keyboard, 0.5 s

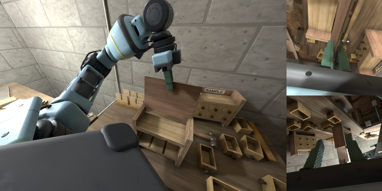R 508 233 -191, -48 66 57, -77 0 -64, 44. L 99 169 307, 27 95 -13, 41 0 91, 6. Base. Head 55 35. Camera 1330, 0 57 82, 100 0 0

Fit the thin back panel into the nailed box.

L> f48
